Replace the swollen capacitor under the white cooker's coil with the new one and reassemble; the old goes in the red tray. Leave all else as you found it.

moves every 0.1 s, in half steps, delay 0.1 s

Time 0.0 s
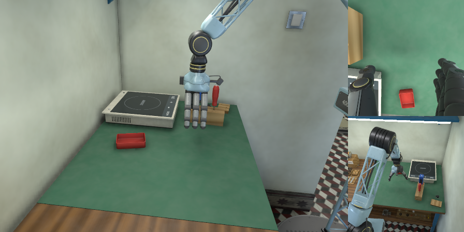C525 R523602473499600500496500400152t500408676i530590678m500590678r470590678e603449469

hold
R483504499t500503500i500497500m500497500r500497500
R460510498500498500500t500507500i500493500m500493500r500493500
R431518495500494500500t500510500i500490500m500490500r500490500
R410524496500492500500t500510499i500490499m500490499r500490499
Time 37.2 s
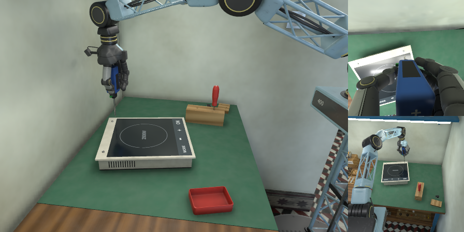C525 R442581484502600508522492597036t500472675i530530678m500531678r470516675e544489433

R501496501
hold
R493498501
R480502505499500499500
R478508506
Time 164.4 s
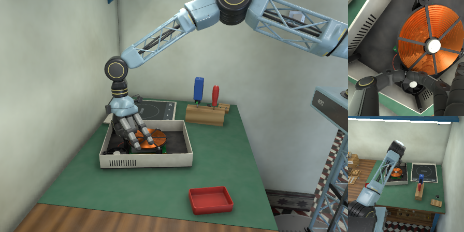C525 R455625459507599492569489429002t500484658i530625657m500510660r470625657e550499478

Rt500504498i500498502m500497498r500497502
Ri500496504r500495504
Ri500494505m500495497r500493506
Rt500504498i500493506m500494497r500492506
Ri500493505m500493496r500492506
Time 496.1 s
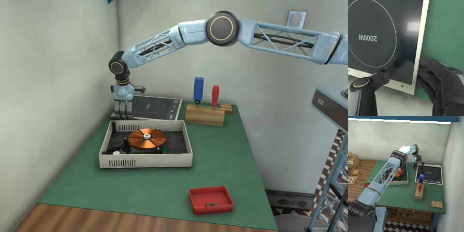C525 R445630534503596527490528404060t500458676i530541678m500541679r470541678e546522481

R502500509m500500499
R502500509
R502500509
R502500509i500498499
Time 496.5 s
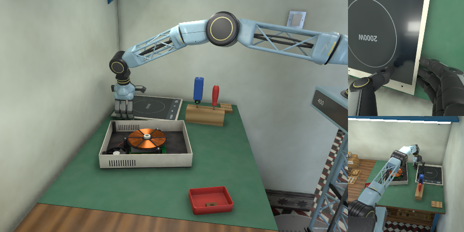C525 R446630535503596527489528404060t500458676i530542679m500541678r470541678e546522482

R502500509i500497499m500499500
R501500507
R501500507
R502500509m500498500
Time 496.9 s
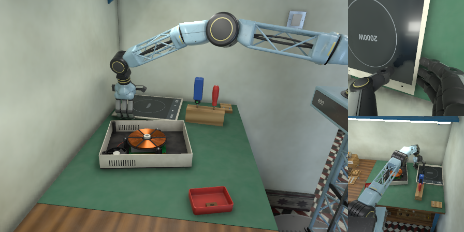C525 R446630537503596527489528404060t500458676i530542678m500541678r470541678e547522482

R502500509
R502500509i500495500
R502500509r500499499
Rm500496500r500498499
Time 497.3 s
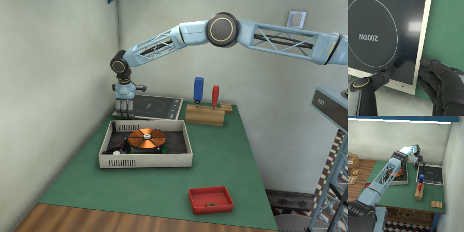C525 R446630537503596527490527404062t500458676i530544678m500543678r470542678e547523483

Ri500493499
Ri500492499m500495500r500497500
Ri500491499m500494500
R502500509i500491499r500496500
R501498510501500499500i500490499
R501494510504500499500m500493499
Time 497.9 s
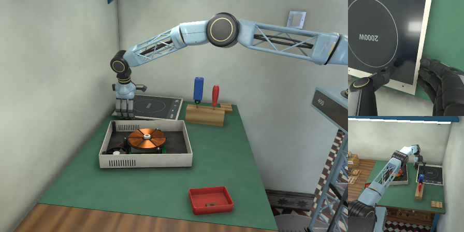C525 R446630537503596527490527404062t500458676i530544678m500543679r470542678e547523483

R501488507507500499500i500489499r500495499
R501482507508500500500i500488499m500492499
R501480507510500499500r500494499
R501478507516500499500i500487498m500491498
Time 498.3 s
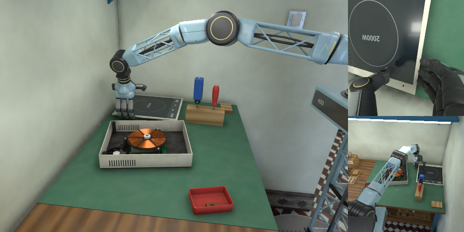C525 R446627537504595531490531406062t500458676i530543679m500543678r470542678e546520481

R500476506520500498500
R498472504523500498500i500486498m500491499r500494499
R500474506523500498500m500491499r500494499
R500482508516500499500m500491499
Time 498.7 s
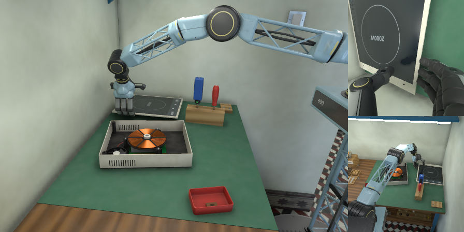C525 R446623536505590544490544411061t500458676i530542678m500541678r470541678e544515473

Ri500486498
Rr500495500
hold
R499494511506500500500m500491499
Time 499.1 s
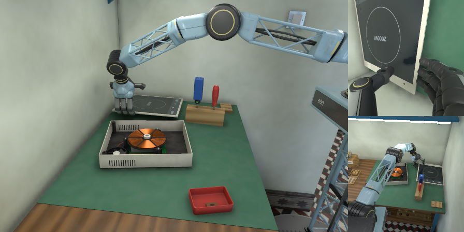C525 R446622536505589545490546412060t500458676i530541678m500541678r470540678e544515472

R499490511513500499500
R500482508520500498500i500487497
R498478507526500499500
R498478507526500499500i500487497
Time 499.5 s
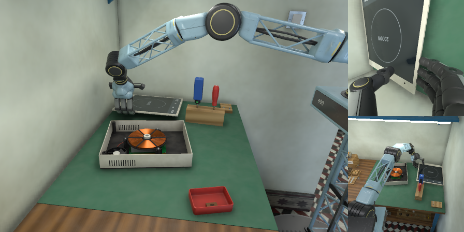C525 R446619535507582556491557418059t500458676i530540678m500540678r470540678e542513467

R500478508526500499500
R501480507526500499500i500488498
R501482507526500499500m500493499r500497500
R500486508524500497500
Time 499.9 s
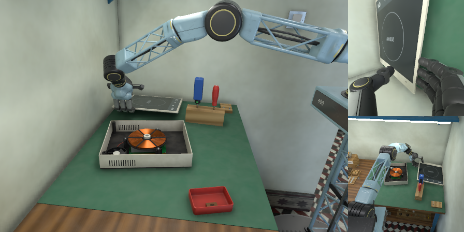C525 R446615534507573568492569428058t500458676i530538677m500539678r470539678e540512458

R500486508524500497500i500490499m500494499
R500486508524500497500i500491499m500495499
R501486507526500498500r500498499
R501490507524500497500i500493500m500496500r500499500
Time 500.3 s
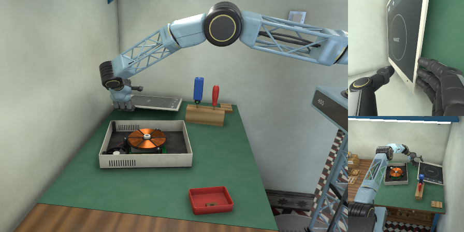C525 R446612533508563577493578437057t500458676i530537677m500538677r470539678e538515451

R501494510517500498500
Ri500494500m500497500
Ri500494500m500497500r500499500
Ri500495500m500497500r500499500
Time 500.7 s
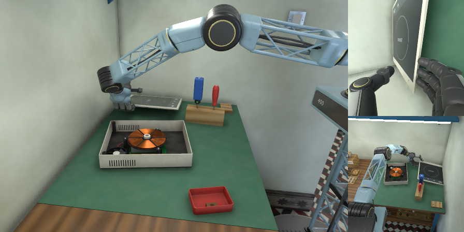C525 R446612533509559580494581442058t500458676i530538678m500539678r470539678e537517448

R501498513506500500500m500498500r500499500
R501492510516500499500i500496500r500499500
R501484510527500497500r500499500
R501482507531500496500i500496500r500499500
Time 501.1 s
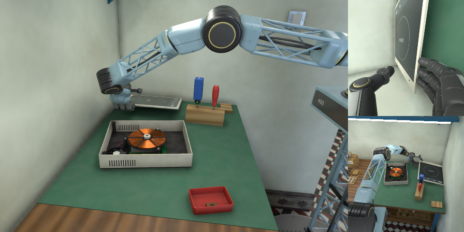C525 R446610533510552585495586448059t500458676i530539678m500540678r470540678e537519445

R501482507533500497500r500499500
R501486507533500497500i500496500m500498500
R500488508531500499500i500497500
R500490508530498497500
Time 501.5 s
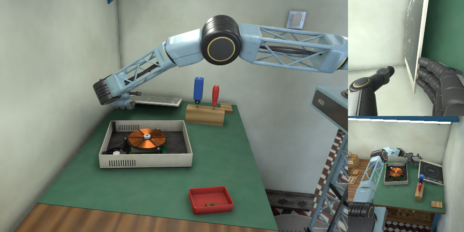C525 R446606532511532594497595468058t500458676i530538678m500539678r470540678e535527438

R500492508530498497500
R501494510i500499501
R502500511510498499500i500500501m500500501r500501500
Ri500501501m500501501
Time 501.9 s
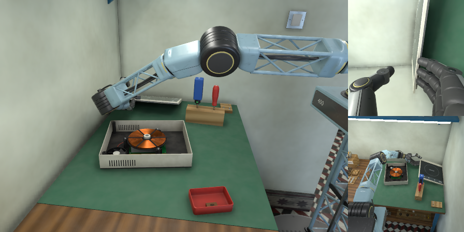C525 R446604532511523597498597477057t500458676i530537677m500538678r470540678e535533435

Ri500502501
R501502513506500500500
R501498510514500501500i500503501m500502500
R501498510523498498500i500503502
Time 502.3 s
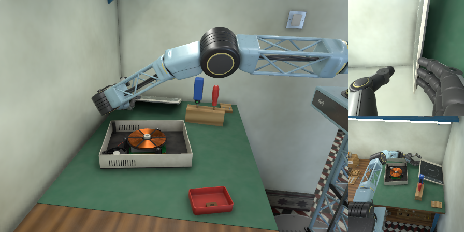C525 R446604531512519597498598481059t500458676i530538677m500539678r470541678e534535435

R500498508527498497500i500504502
R501498507526498498500
R501498501517498498500
Rr500499500
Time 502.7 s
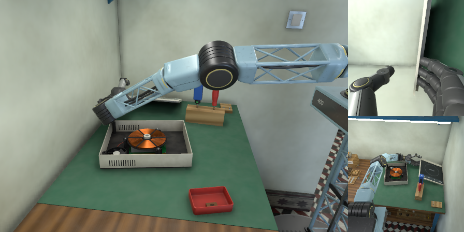C525 R446604532511504599500600496061t500458676i530543679m500542678r470542678e535544433

R500496500i500499500r500498501
R500498500i500498499
R500498500499500501500t500501500m500499500r500499500
R502500509486500502500t500502500i500497499m500498500r500498499
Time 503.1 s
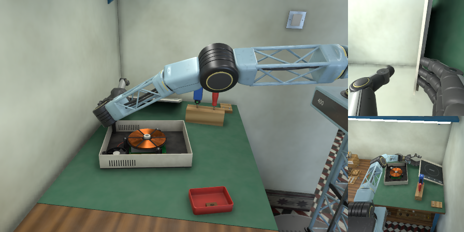C525 R446604532511504599500600496061t500458676i530543679m500542678r470542679e535544433

R503502516474502504500t500508499i500494499m500495499r500495499
R505500517467502505500t500516497i500490499m500491499r500491499
R503506516466500504500t500517496i500490498m500490498r500490498
R502506514466500504500t500518495i500489498m500490498r500489498
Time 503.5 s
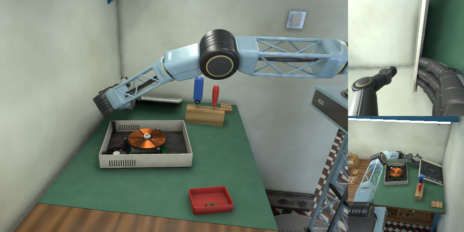C525 R446605535511525596497597475043t500470674i530536678m500536677r470536677e535531437

R504506513464500502500t500510497i500493499m500494499r500493499
R504504513463500504500t500511498i500489499m500489499r500489499
R502504511464500505500t500506500e513440553
R501506510466500504500t500506499i500491499m500491499r500491499
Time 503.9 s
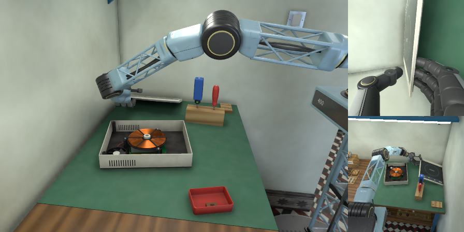C525 R446607537510552585494586449019t500483671i530526676m500526676r470526676e537519445

R501508510464500502500t500500501i500496500m500497500r500497500
R501508507463500504500i500496500m500496500r500496500
R501506507466500504500t500500501i500496500r500496500
R501504504479500503500t500506499i500493499m500493499r500493499
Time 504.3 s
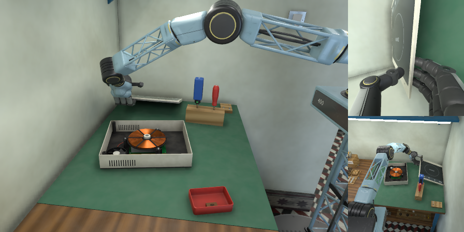C525 R446609538508569572492572431017t500484671i530524677m500524676r470524677e540511457

R501504499t500504499i500494499m500495499r500495499
Rt500509497i500492498m500493498r500493498
R500500497t500505498i500495498m500495499r500495499
R500502497t500509497i500491498m500491498r500491498
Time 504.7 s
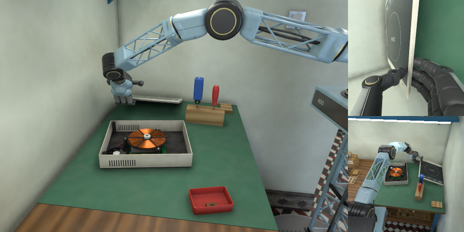C525 R446610537508572569492570429005t500491669i530518676m500519675r470518676e540511458

R500504494t500506499m500493499r500493499
R500502494t500508497i500492498m500493498r500492498
R500500497
R500500497t500511495i500490497m500490497r500490497
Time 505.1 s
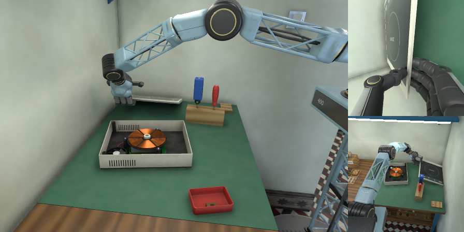C525 R446611536508572569492570429002t500492670i530516676m500517676r470516676e540511458

hold
R500498497t500511495i500490497
Rt500512495i500489497m500490497r500490497
hold
R501498499t500513494i500489496r500489496
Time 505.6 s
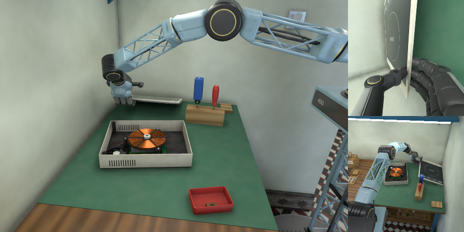C525 R446612536508572569492570429000t500492671i530516677m500516677r470516677e540511457

Rt500514494m500489496
hold
R500498500
hold
R502498496
R502498490499498501500
R502498487
R501496489500498500500
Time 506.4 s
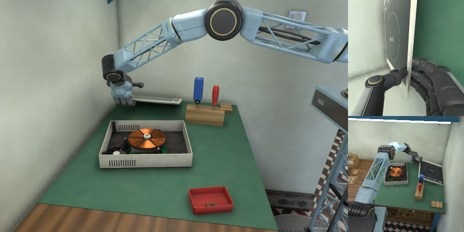C525 R446612535507572569492570429000t500492671i530516677m500516677r470516677e540510456

R499498487
R501498486500498500500
R502496487
R502496487
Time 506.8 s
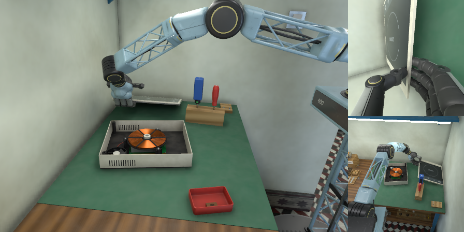C525 R447612533506571570493570429000t500492671i530516677m500516677r470516677e540508455

hold
hold
hold
hold
hold
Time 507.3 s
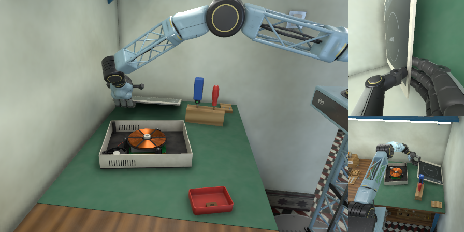C525 R447612531506571570493570429000t500492671i530516677m500516677r470516677e540508454

R503498492497498500500
R505498482497496500500
R504496472500496500500
R505496466500496500500
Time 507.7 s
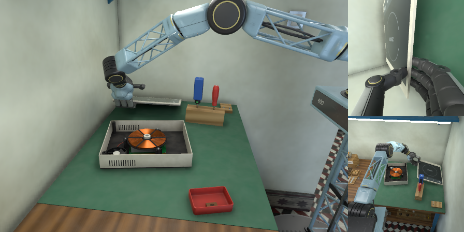C525 R447612528505572570495570429000t500492671i530516677m500516677r470516677e541505452

R505498463500496500500
R506498462500496500500
R505498458500496500500
R505496455500494500500
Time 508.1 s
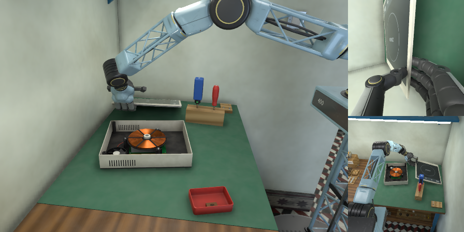C525 R448612519502571570498570429000t500492671i530516677m500516677r470516677e541500446

R508498455
R508500458500496500500
R507498456500496500500
R507496456499496499500
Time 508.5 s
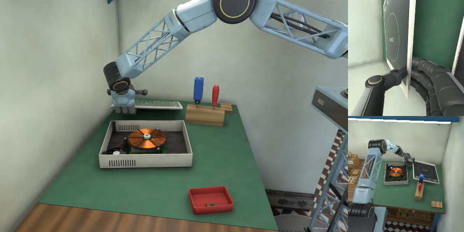C525 R450612510499571571501571429000t500492671i530516677m500516677r470516677e542496440

R507498456499496499500
R506500459500498500500
R506498459500498500500
R506498459500496500500
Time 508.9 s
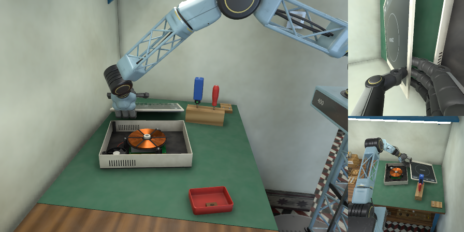C525 R451613502497570571503571430000t500492671i530516677m500516677r470516677e543493434

R506498462
R505498463500498500500
R504498469
R506498473497498500500
